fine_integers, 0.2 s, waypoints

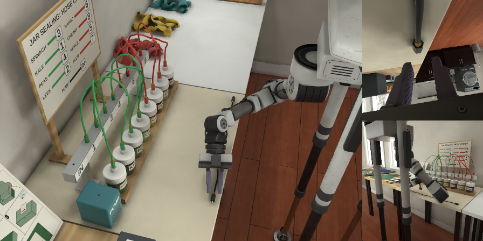R 472 227 841, -17 79 -59, -98 -22 -2, 26. Base. Camera 382 1006 1896, 19 -70 -69, -97 -26 0
47220,22709,84118,-18660,14811,9268,2640,0,0,0

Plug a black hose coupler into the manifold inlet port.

47265,22693,83489,-18489,14868,9470,2640,-2,-1,0
